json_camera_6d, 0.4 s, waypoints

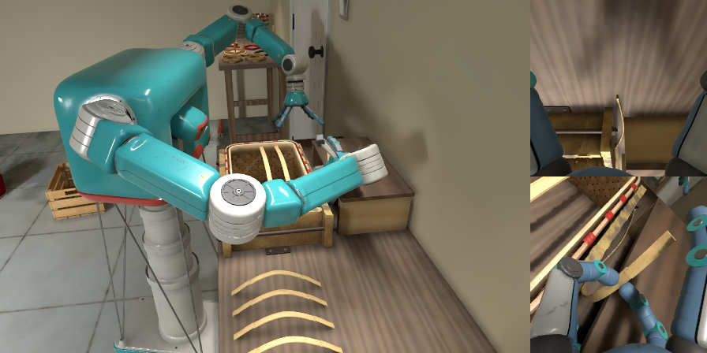R 163 -14 998, -19 4 98, 98 3 19, 6, tips 0 -9 112, 81 0 119, 0 10 112, -81 0 119. L 112 -173 1381, 6 96 27, 63 -25 74, 126, tips 0 105 99, 104 0 100, 0 -104 100, -104 0 100. Base. Camera 628, -3 -87 -49
{"right": {"position": [0.163, -0.014, 0.998], "rotation": [0.026, -0.999, 0.048, 0.982, 0.034, 0.187], "gripper": 0.006, "thumb": [0.000, -0.009, 0.112], "index": [0.081, 0.000, 0.119], "middle": [0.000, 0.010, 0.112], "ring": [-0.081, 0.000, 0.119]}, "left": {"position": [0.112, -0.173, 1.381], "rotation": [-0.775, -0.128, 0.619, 0.630, -0.246, 0.737], "gripper": 0.126, "thumb": [0.000, 0.105, 0.099], "index": [0.104, 0.000, 0.100], "middle": [0.000, -0.104, 0.100], "ring": [-0.104, 0.000, 0.100]}, "base": [0.000, 0.000, 0.000]}

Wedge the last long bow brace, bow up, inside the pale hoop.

{"right": {"position": [0.146, -0.089, 1.132], "rotation": [0.026, -0.999, 0.047, 0.982, 0.034, 0.187], "gripper": 0.000, "thumb": [0.000, -0.004, 0.108], "index": [0.080, 0.000, 0.119], "middle": [0.000, 0.006, 0.109], "ring": [-0.080, 0.000, 0.119]}, "left": {"position": [0.112, -0.173, 1.381], "rotation": [-0.775, -0.128, 0.619, 0.630, -0.247, 0.737], "gripper": 0.126, "thumb": [0.000, 0.105, 0.099], "index": [0.105, 0.000, 0.098], "middle": [0.000, -0.105, 0.099], "ring": [-0.106, 0.000, 0.098]}, "base": [0.000, 0.000, 0.000]}
